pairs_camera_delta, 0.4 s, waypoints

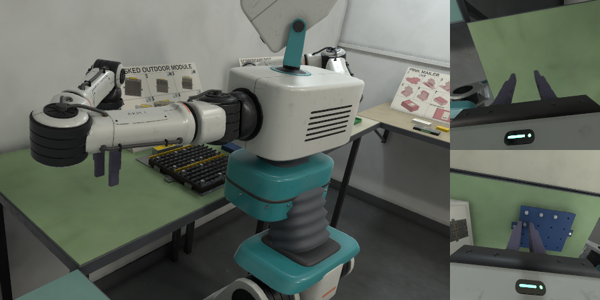R 57 -54 1495, -13 92 37, 76 33 -56, 18. L -298 66 957, -13 92 38, -76 -34 56, 50. Base. Camera 551, 13 -92 -38

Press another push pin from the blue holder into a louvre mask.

R: position x=-1 y=+7 z=+4 rotation rx=+0.4 ry=+0.1 rz=+0.0 | L: position x=+0 y=+0 z=+0 rotation rx=+0.0 ry=+0.1 rz=-0.1 | base forward=+0 left=+0 turn_left=+0.0
